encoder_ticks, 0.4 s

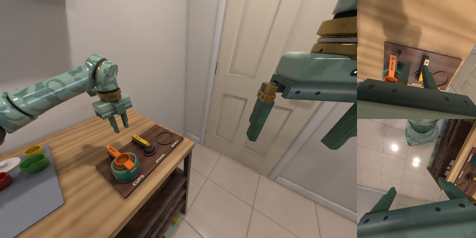R joints 145 39 -90 112 -95 127 -148, 383 -150 278, 0 0 -100, 0 100 0, 110. L joints 106 51 -75 95 -137 134 58, 540 292 126, 0 0 -100, 90 -44 0, 30. Torso joints 219. Base. Camera 207 13 412, 82 13 -55, 15 -99 0
3701,2493,1026,3318,972,3493,362,110,3253,2628,1189,3127,492,3576,2711,30,219,0,0,2048

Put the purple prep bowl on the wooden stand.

3701,2493,1026,3318,971,3494,361,110,3268,2843,1175,3213,513,3578,2591,37,219,0,0,2048
